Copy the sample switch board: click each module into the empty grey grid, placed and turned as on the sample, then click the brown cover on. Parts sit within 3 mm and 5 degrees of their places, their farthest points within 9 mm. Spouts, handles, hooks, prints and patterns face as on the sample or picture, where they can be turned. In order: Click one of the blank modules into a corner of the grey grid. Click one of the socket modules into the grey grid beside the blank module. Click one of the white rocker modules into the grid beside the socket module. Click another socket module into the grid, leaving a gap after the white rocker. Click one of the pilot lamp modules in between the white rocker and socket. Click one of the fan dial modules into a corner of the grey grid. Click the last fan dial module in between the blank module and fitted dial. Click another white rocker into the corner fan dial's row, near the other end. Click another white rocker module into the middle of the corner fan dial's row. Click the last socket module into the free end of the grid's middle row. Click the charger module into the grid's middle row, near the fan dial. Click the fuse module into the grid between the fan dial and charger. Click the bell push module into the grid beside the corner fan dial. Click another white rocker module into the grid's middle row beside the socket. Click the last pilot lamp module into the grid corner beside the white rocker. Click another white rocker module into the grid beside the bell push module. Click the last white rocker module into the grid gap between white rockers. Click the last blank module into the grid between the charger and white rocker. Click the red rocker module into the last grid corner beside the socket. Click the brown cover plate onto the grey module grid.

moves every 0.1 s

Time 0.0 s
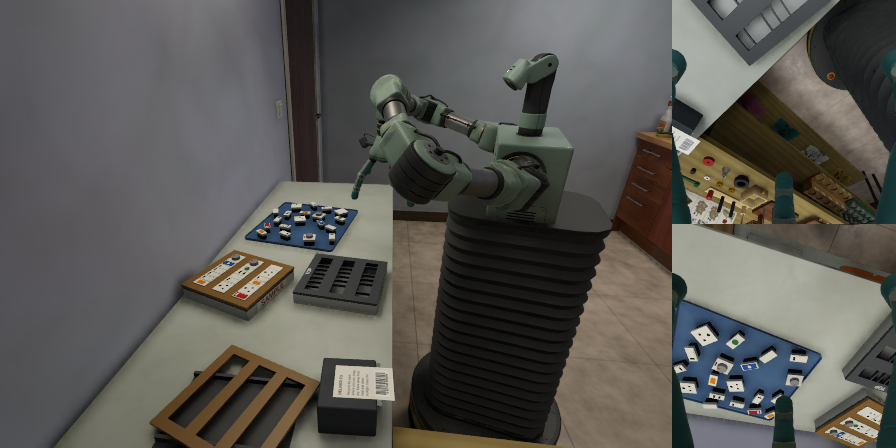C525 R546602574500600500463500407142t500418647i571541647m429541647e588558628 L529587475500600500537500593142t500582647i571459647m429459647e536553410

R502499500 L502499500
R502502500 L502502500
R502508500e499510500 L502508500e499509501
R501516500e499518500 L501515501e499517502
R501520501e500523499 L501520501e499522502
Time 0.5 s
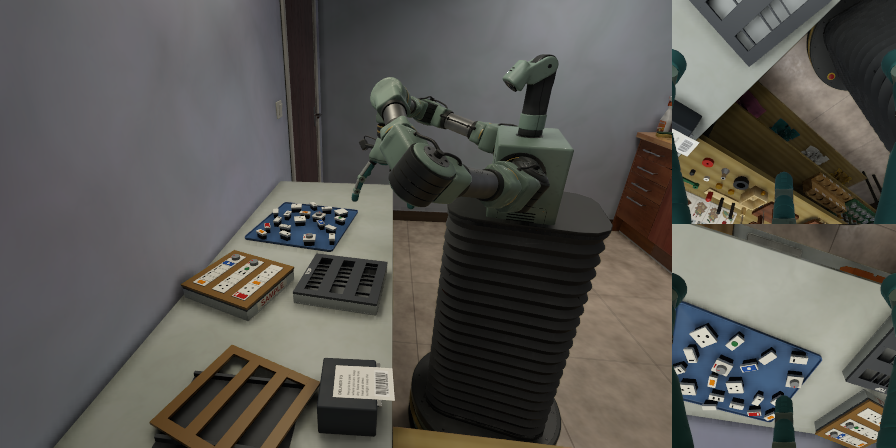C525 R546604574500600500463500407142t500418647i571541647m429541647e588561628 L529589475500600500537500593142t500582647i571459647m429459647e536555410

R501517501 L501517501e499519503
hold
hold
hold
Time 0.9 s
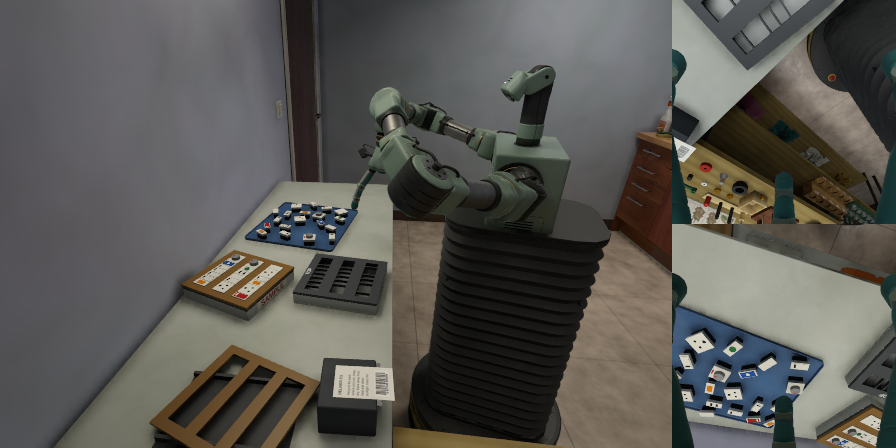C525 R546608574500600500463500407142t500418647i571541647m429541647e588565628 L529594476500600500537500593142t500582647i571459647m429459647e536560410

hold
hold
hold
Rt500506500i495497500m505497500
Ri483490504m517490504
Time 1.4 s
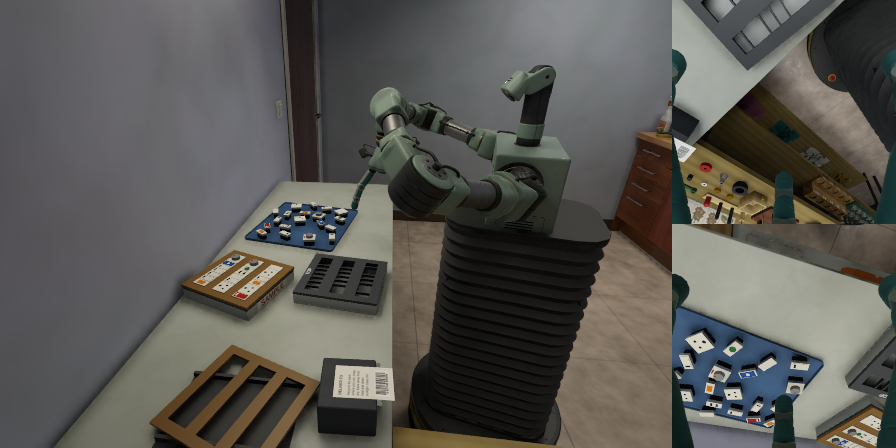C525 R546608574500600500463500407140t500422647i567539647m432539647e588565628 L529594476500600500537500593142t500582647i571459647m429459647e536560410

Rt500506500i471483506m529483506
Rt500509500i471483503m529483503
Rt500510501i471483500m529483500
Rt500510500i473485497m527485497
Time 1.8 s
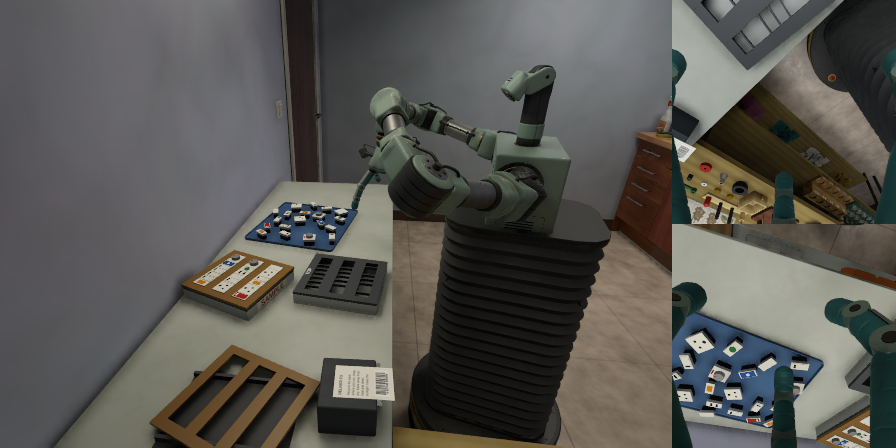C525 R546608574500600500463500407081t500433648i534519651m466519651e588565628 L529594476500600500537500593142t500582647i571459647m429459647e536560410

Rt500509499i477487496m523487496
Ri481489496m519489496
Ri488493497m512493497
Rt500501500
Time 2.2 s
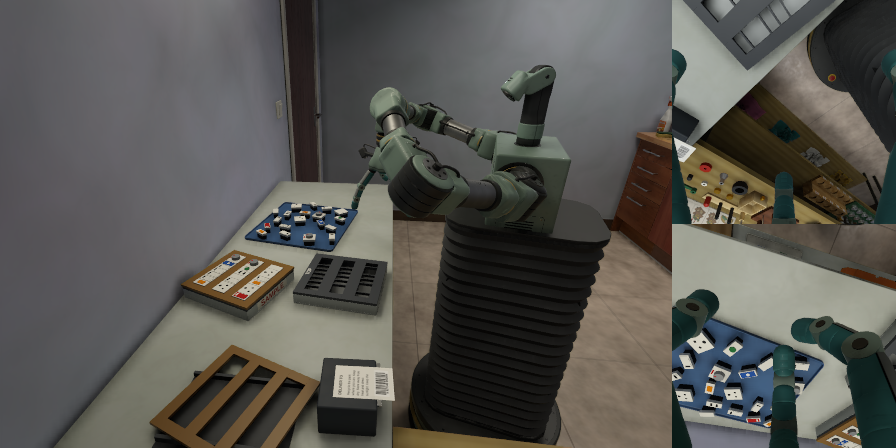C525 R546608574500600500463500407043t500440646i512507647m488507647e588565628 L529594476500600500537500593142t500582647i571459647m429459647e536560410

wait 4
R502499500
R503498500
hold
hold
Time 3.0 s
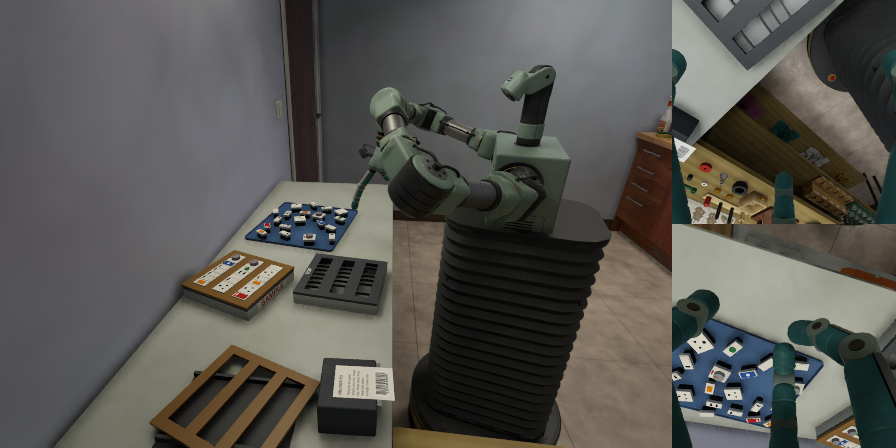C525 R546608574500600500463500407040t500440647i510506647m490506647e588565628 L529594476500600500537500593142t500582647i571459647m429459647e536560410

hold
hold
B500499502
B501498508
B501496517
